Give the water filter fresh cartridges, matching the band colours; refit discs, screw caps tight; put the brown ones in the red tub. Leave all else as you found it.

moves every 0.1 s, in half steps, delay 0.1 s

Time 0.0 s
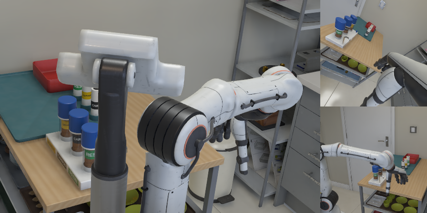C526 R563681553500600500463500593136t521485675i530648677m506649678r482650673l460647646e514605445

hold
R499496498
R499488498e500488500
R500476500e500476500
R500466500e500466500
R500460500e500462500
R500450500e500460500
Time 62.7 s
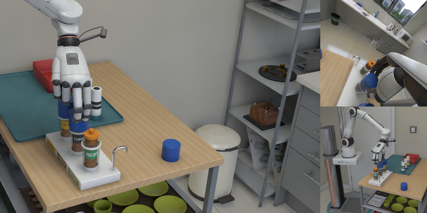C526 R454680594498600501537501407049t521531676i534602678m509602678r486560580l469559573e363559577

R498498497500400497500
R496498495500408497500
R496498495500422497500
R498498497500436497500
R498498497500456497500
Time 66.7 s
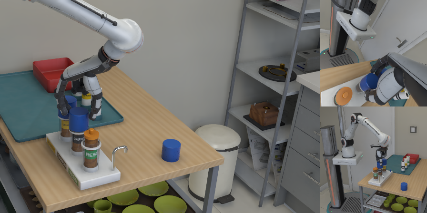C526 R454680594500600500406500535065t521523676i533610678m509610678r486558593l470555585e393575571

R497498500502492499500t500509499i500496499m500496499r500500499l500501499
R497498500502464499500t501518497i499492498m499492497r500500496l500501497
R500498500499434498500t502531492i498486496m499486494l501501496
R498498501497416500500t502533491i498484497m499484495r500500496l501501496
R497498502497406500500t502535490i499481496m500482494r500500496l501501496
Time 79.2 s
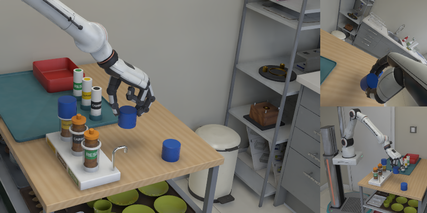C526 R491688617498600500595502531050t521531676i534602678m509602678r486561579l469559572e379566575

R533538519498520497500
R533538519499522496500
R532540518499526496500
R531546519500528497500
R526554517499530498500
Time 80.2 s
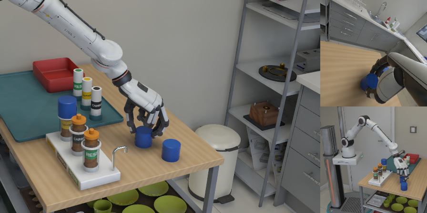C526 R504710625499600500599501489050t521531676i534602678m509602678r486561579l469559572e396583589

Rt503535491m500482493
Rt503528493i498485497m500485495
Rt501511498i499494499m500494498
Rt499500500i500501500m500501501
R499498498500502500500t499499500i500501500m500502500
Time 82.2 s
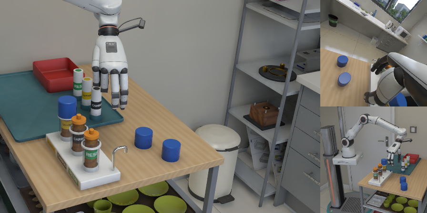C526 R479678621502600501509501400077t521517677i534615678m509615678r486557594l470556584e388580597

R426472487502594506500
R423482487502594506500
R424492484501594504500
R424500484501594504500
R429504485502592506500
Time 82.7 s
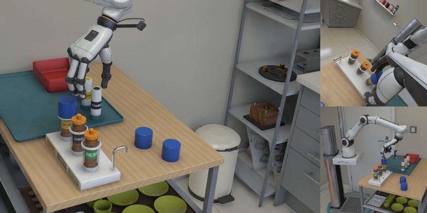C526 R459671618502600500427502431077t521517677i534615678m509615678r486557594l470556584e391581593

R438506486502592506500
R447506488504584505500
R456506489504572502500
R469502494504550502500
R485500497502524503500
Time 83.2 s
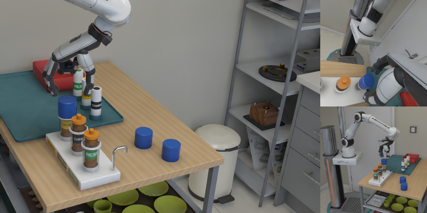C526 R444673615502600499400502506077t521517677i534615678m509615678r486557594l470556584e386572582

hold
hold
hold
hold
R499516498t501503500i500497500m500497500
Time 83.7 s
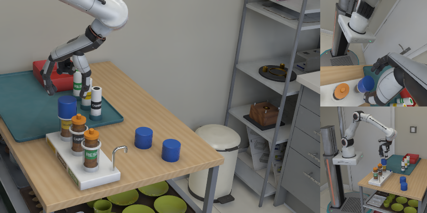C526 R442673615500600500401500517077t521517677i534615678m509615678r486557594l470556584e385571580

R499534498t501504500i499498500m500498500
R499538498t501515499i499493500m500493499r500500497l500500498
R499528498t500503500i500498500m500497500r500499500l500499500
R498514497t500510499i500493499m500493499r500500498l500500499
Rt500495500i500501500m500501500r500500502l500500501
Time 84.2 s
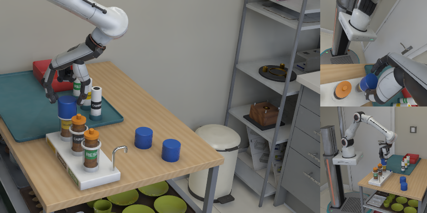C526 R442681615500600500401500517061t522527676i533609678m509610678r486557592l470556583e388573581

Rr500500501
hold
Rt500502500i500497500m500497500
R499498498502498499500t500509500i500491500m500491500
Rt500512500i500488500m500489500
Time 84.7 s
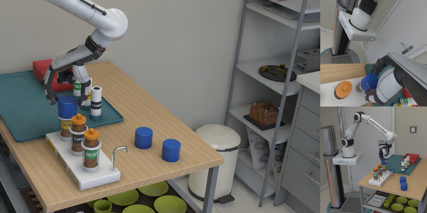C526 R442681615500600500401500517065t522523676i533610678m509610678r486557594l469556584e388573581

Rt500511500i500490500m500490500
Rt500506499i500497499m500498499r500500499l501500499
R499500498500498500500t501520496i499491498m500493497r500500496l501501497
R499500498500492500500t503533491i498485496m500487494l501501496
R497500500500466500500t503533491i498484496m500485495r500500496l501501496
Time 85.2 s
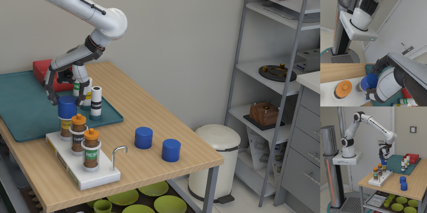C526 R442681615501600501401500515052t522530676i534603678m509603678r486557592l470556583e388573581

R497498500500436500500t502535490i498480495m499482494r500500496l501501497
R497498500497416500500m500483495r500500496l501501497
R497498500497406500500t498535490r500501496l500501497
R497498500497404500500t498535490r500501496l500500497
R497498500497402500500r500501496l500500497
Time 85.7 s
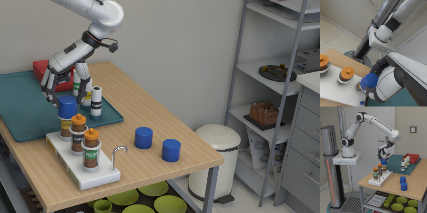C526 R442681615500600502410501456049t524531676i534602678m508602677r486557586l470558577e386574588

R497498500496404498500r499501496l500501497
R497498500496406498500
R497498500496404498500t500535490r499502498l500501498
R497498500497404500500
R496498498499406498500
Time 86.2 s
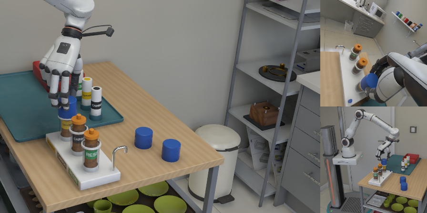C526 R442681615499600501482501402049t523531676i534602678m509602677r486559581l469559573e372567590

R498498497499404498500r500502499
R498496497498404497500
R498498497498406497500
R498498497500406497500
R498498497500408497500
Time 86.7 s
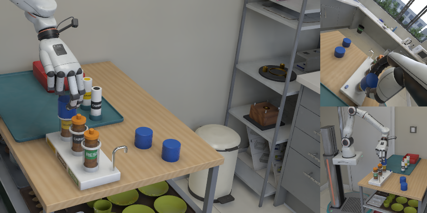C526 R442681615498600499568501427049t522531676i534602678m509602677r486561580l469559572e354557578

R498498497500410497500
R496498495500414497500
R498498494502428499500
R496498495502444499500
R499498496503468498500
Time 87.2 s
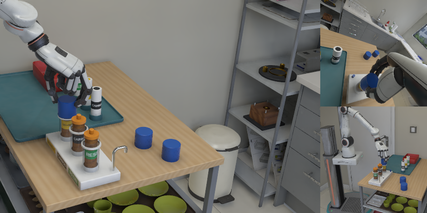C526 R441681615498600498600502501049t522531676i534602678m509602678r486561580l469559572e340554564

R499498496503490498500
hold
hold
Rt500520496i498490498m500490497
Rt500502500i500499500m500499500
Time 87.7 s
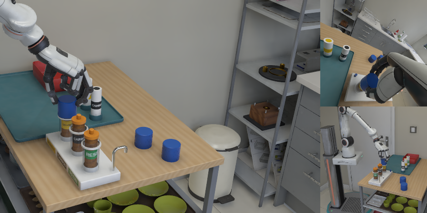C526 R441681615499600499599501516049t522532676i535602678m509602678r486561580l469559572e338554562

Rt500499500i500501500m500501500
R499498496502504499500t500499500i500501500m500501500
Rt500498500i500501500m500501500
R499500498500506500500t500498500i500502500m500502500
R499500498500526500500t499492500i499507500m500507500r500498503l501498503
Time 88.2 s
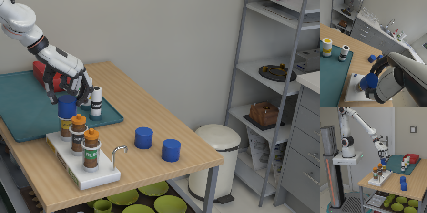C526 R441681614500600499599500514055t522529677i535605678m509605678r486561580l469559572e338554562

R500498500500548500500t499494500i499507500r500499505l501497508
R501498502502570499500m500503500r500495507l500499506
R502498503500586500500i499500500r500498508l500499503
R501498504500594500500r500499507l500500502
R500498503498600501500i500498500r500501505l500500502
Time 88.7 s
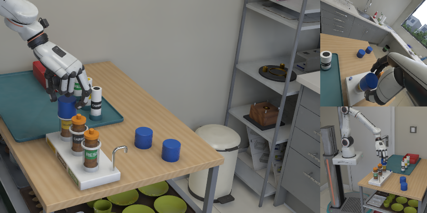C526 R441680614500600500593500463068t521523677i534612678m509611678r486556588l469557579e344555568

R498500501500602503500r500500503l501500502
R500502503500604503500r500500502l501500502
R501504502500602503500l501500502
R501504502501604504500l500500503
R500502500501604504500
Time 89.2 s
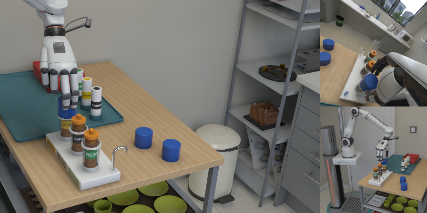C526 R442680615501600500521500402067t521522677i534610678m509610678r486557593l470556582e363562586

R500500500502606503500l500499502
R502502499502604503500
R500502497502604503500
R500502497504606502500
R500500497503606500500
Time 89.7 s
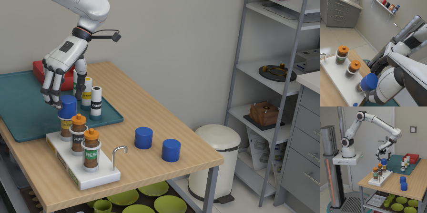C526 R442680615500600499429500430067t521522677i534610678m509610678r486557594l469555585e382573591

R500500497503600500500
R499500498506594501500
R499498498506564501500
R500496500504526499500
hold
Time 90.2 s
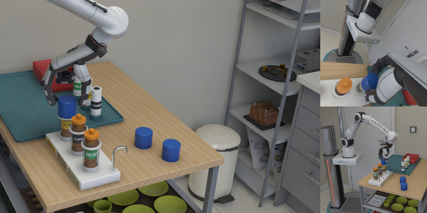C526 R442681614500600499400500509067t521522677i534610678m509610678r486557594l469555585e388574582

hold
R499498498503498500500t500501500i500498500m500499500
Rt500507500i500493500m500493500
Rt500512500i500488500m500488500
R499498498500492500500t500501500i500499500m500499500
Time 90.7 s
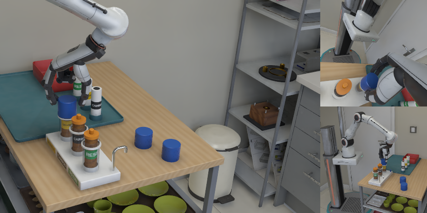C526 R443681615500600500401500511063t521524677i534608678m509608678r486557594l469555585e388574582

R499498498500460500500t500507499i499496499m500497499r500500498l501500498
R499498498499426498500t501520495i498490497m500492496r500500496l501501496
R498498501499406498500t503533491i498483496m500484494r500500496
R498498501499398498500t502533491i498483496m500484495r500500496l501501496
R496498501497396500500t502534491i498481496m499483495r500500496l501501496
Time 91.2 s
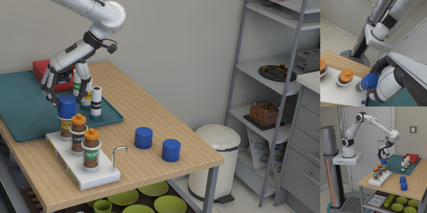C526 R442681615500600502407501463051t522531676i533603678m509604677r486557590l470556581e387574587

R497498500496394498500r500500496
R497498500496394498500r500501496l500501497
R497496500496392498500r500501496l500501497
R497496500497396500500
R497496500497396500500i499482496r499501496l500501497
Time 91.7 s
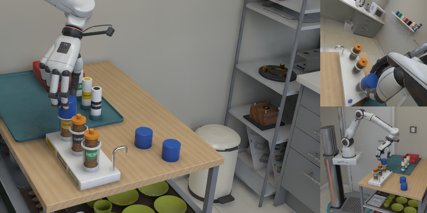C526 R442681615499600501482501402050t522531676i533602678m508603677r486558584l470558576e372567590

R498496497498394497500
R498496497498394497500
R498496497499396498500r500502498l500501499
R498498497500400497500
R498498497500402497500
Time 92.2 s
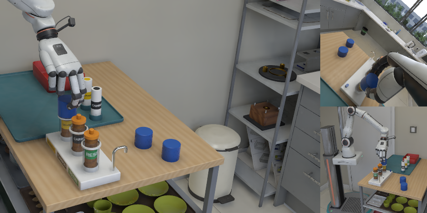C526 R442681615498600500573501432050t522531676i534602678m508602677r486559580l469559573e352557576

R499498496499404496500
R499498496500420497500
R496498495500436497500
R499498496500456497500
R499498496
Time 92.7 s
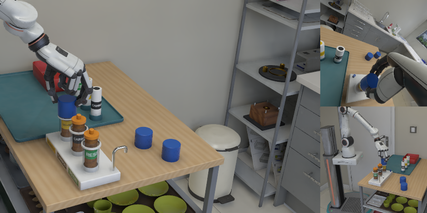C526 R441680615499600499600501507050t522531676i534602678m508603677r486560579l469560573e339554563

R499498496502496499500
hold
hold
hold
Rt500518496i499491498m500492498
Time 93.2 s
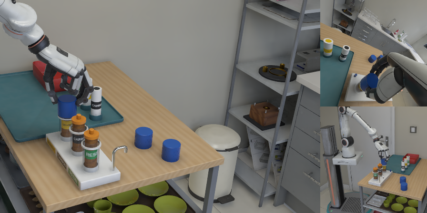C526 R442680615499600499599501516050t522531676i534602678m508603677r486560579l469560573e338554562

R500498497500502497500t501500500i500499500m500499500
Rt500499500i500501500m500501500
R499498496500506500500t500499500i500502500m500501500
R499500498500526500500t500499500i500502500m500502500
R500500500502548499500t500498500i500502500m500502500
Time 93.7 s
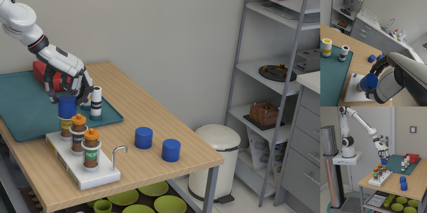C526 R442680614499600499599501513055t523529676i535605678m509604678r486560579l469560573e338554562

R501498502502568499500t499493500i499506500m500506500r500500504l501497503
R501496502500582500500t499494500i499505500m500505500r500498505l500498504
R500498503498592501500t499496500m500503500r500498510l501497508
R500500503498596501500l500499505
R500502503500602503500
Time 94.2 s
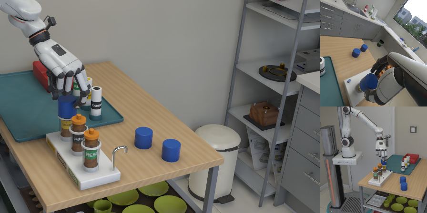C526 R442680614500600501586500449067t522522676i534610678m509610678r486558585l469557577e347555571

R500502503500604503500r500500503l501500502
R498502501500604503500r500500503l501500502
R500502500500606503500l501500502
R500502500501604504500r500499502l500500502
R500502500502604503500
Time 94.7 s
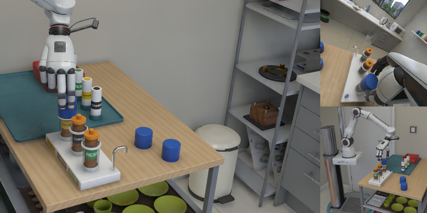C526 R442680615501600500503500400067t521522676i534610678m509610678r486558592l470556582e367564588

R502502499502604503500l500499502
R500502497502606503500l501499501
R500502497502606503500
R500500497504604502500
R500500497504600502500
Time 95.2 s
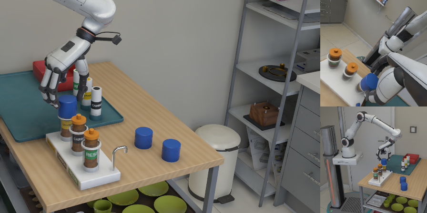C526 R442680615500600499417500444067t521522676i534610678m509610678r486557594l470555584e385574590

R499500498504594499500
R499500498504568499500
R499496498506530501500
hold
hold
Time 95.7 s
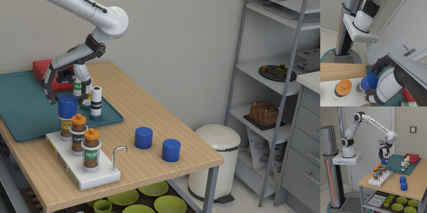C526 R442680615500600500401500511067t521522676i534610678m509610678r486557594l470555584e388573582

hold
Rt500506500i500494500m500494500
Rt500512500i500488500m500488500
R497498500500498500500t500512500
R497498500499492498500t500506499i500498499m500498499r500500499l500500499
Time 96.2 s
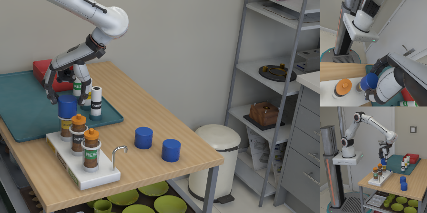C526 R443680615500600501401500511056t521527677i534605678m509605678r486557594l470555584e388573581

R500500500499464498500t501516496i499494498m500494497r500500496l500501497
R500500500500432500500t502530492i498487497m500488495l501500496
R497498500500414500500t502532492i498485497m500485495r500500496l501501496
R497498500497404500500t502533491i498481496m500482495r500500496l501501496
R497498500496402498500t502533491r500500496
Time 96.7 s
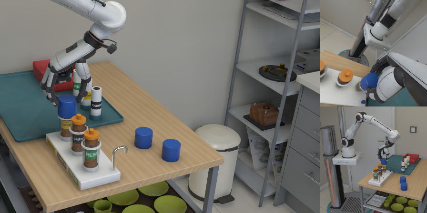C526 R442680615500600502406501466050t522532676i534603678m508603677r486557590l470556580e387574587

R497498500496400498500t502534491r500501496l500501497
R499498498497400500500r500501496l500501497
R499496498497400500500
R499496498498400497500r499501496l500501497
R499498498498402497500
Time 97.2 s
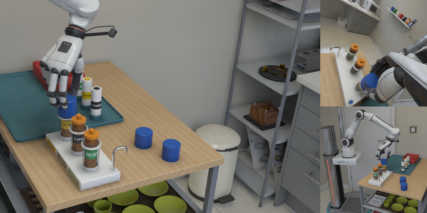C526 R442680615498600501472501404049t521531676i534602678m509602678r487558584l470558575e374568591

R499496498498404497500
R499496498499404498500t503535490r500502498l500501499
R499496496499402498500
R499496496499404498500
R499496496500406497500r499502499
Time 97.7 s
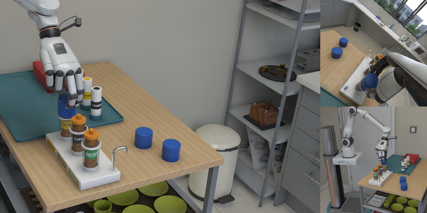C526 R442680615498600500563501423049t521531676i534602678m509602678r486559580l469559573e355558578

R499498496500406497500
R499498496500410497500
R499498496500422497500
R499498496502438499500
R499498496502456499500
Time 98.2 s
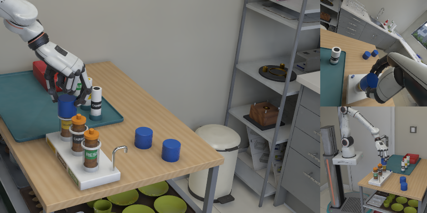C526 R441680615499600498600501499049t522532676i534602678m509602678r485561579l469560573e340554564

R502498496503476498500
hold
hold
hold
R500498497
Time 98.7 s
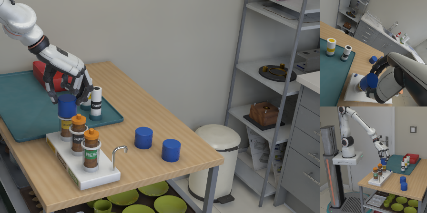C526 R442680614500600499598500521049t522532676i534602678m509602678r485561579l469560573e338554562

Rt501526494i498487498m500487496
Rt500509499i499495500m500495499
R500498497500502500500t500499500i500501500m500501500
Rt500499500m500501500
R500500497500504500500t500499500i500502500m500502500
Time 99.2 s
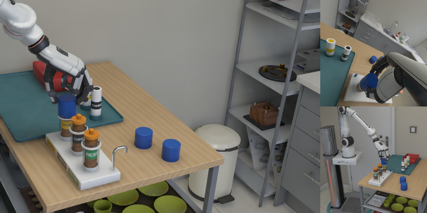C526 R442680614499600499598501520052t522530677i534603678m509603678r485561579l469560573e337554562

R499500498500518500500t500498500i500502500m500502500
R500498500500536500500t500494500i500505500m500505500r500499502l500499502
R501498502500558500500t500493500i499507500m500505500l500500504
R501498502499574498500t499495500i499505500r500497508l500498505
R500498503499586498500i499501500r500498506l501497508
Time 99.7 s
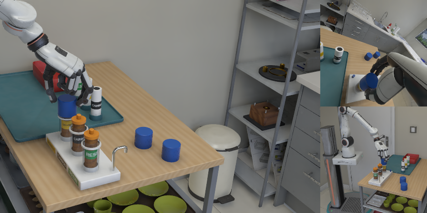C526 R442680614499600500600501493064t522524676i534609678m509608678r486560581l468559574e340554564

R500498503500594500500r500499504
R500500503500598503500r501498505l501500503
R500502503500598503500l501500502
R500502503500598503500r500499504l501500502
R498502501500598503500r500500503
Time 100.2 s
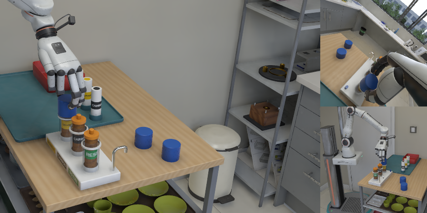C526 R442679614501600501557500418067t521522676i533611678m509610678r486556590l469557582e355558579

R500502500501596504500r499501502l501499502
R500502500501598504500r500501502
R500502500501600504500
R500502500502598503500
R499502498502598503500
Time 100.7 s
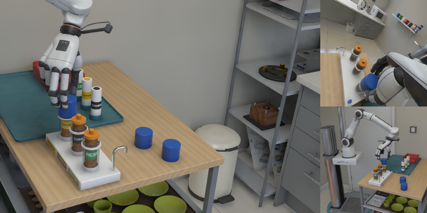C526 R442679615501600500466500406067t521522676i533611678m509610678r486557594l470555585e374568591

R500502497502598503500
R502502499504596502500
R499502498504596502500
R499500498503594500500
R499498498504582499500
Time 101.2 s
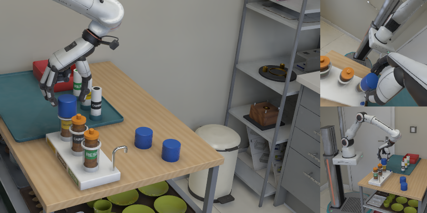C526 R442680615500600499404500472067t521522676i533611678m509610678r486557594l470555585e387575587

R499496498506548501500
R499496498506516501500
R500498500504502499500
hold
Rt500503500i500497500m500496500
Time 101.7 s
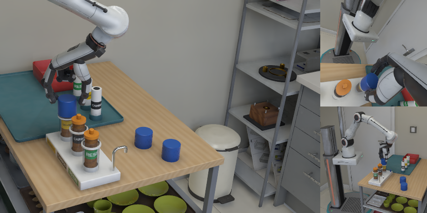C526 R443680615500600500401500511067t521522676i533611678m509610678r486557594l470555585e388573581

R497500500t500508500i500491500m500491500
R497500500500498500500t500512500i500488500m500489500
Rt500510500i500495500m500499500
R500498500500492500500t500499500m500498499
R500498500502464499500t501511498i499493498m500492497r500500498l500500498
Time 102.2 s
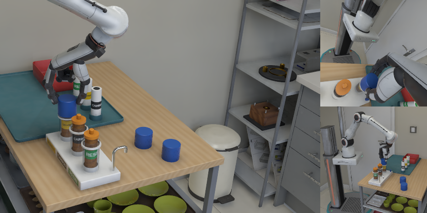C526 R442680615500600500401500511053t521530677i534603679m509603679r486557594l470555585e388573582

R499498498499432498500t502524494i499485497m500484495r500500496l500500496
R500498500499412498500t502535490i498480495m499480493r500500496l501500496
R500498500497404500500m499482494r500500496l501501496
R499498498497400500500t502534491i498480496m499480494r500500496l501501496
R497498500496402498500t503534490r500500496
